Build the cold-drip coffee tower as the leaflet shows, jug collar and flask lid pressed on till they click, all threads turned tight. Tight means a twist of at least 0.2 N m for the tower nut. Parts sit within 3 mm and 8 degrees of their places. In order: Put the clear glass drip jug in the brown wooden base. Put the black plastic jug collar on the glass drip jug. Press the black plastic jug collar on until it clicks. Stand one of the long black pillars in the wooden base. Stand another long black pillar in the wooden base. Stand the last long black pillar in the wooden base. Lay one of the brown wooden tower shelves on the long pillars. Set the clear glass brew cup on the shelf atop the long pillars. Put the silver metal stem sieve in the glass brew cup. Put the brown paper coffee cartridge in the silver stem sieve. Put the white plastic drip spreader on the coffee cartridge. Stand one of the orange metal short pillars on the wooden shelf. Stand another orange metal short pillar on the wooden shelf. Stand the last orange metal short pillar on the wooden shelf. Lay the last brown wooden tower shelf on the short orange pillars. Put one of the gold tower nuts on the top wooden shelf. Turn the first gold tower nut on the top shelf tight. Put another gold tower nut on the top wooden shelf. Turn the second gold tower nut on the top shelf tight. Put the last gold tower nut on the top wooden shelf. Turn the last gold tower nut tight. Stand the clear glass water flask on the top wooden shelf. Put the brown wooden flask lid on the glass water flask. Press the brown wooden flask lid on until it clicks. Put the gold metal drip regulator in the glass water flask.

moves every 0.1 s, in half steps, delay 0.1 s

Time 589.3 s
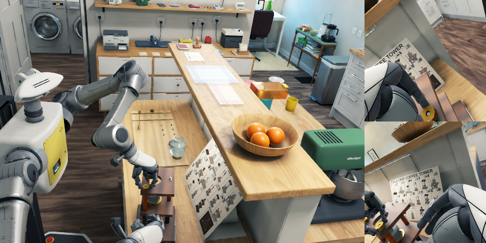C530 R484698431472550582595500532019t516533634i525569635m506568635r489569631e400716374 L481702477500600500400500491011t515468634i516430636m507453580r489456571e456629562

L498498502500550500500t501485496i503516496r500500497
L497498504498578502500t501486496i503516495m500500497r500500497e525528575
L495498503498598502500t501486496m500500497r500500497
L495498503498610502500t501486496m500500497r500500497
L495498503498612502500t501487496m500500497r500499497e524550579
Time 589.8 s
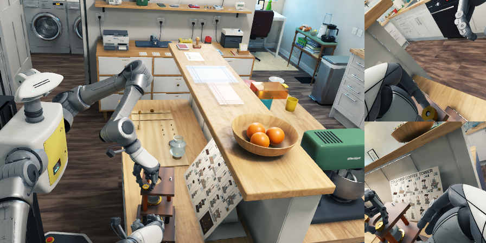C530 R484698431472550582595500532019t516533634i525569635m506568635r489569631e400716374 L481702477500600501409500543009t516467634i517431636m507453575r489456567e460634577

L495498503498608502500t501487496i502517495m500500497r500499497
L495498503498602502500t501487496m500500497r500499497
L496498501496578501500t501488497m500500497r500499497
L496498501496540501500t501488497m500500497
Lt501487496m500499497r500499498
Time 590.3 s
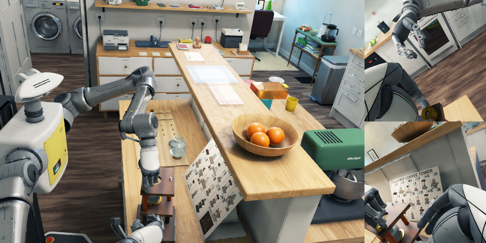C530 R484698431472550582595500532019t516533634i525569635m506568635r489569631e400716374 L481702477500600500478500597009t516467634i516431636m507452570r489455562e465646589

Lt501487496r500499499
Lt501487496
L495498503502522500500t502476491i505527489m500500501r500500501e513536492
L497498504502564500500t504462482i508540479
L497498504502596502500t505459479i509544475
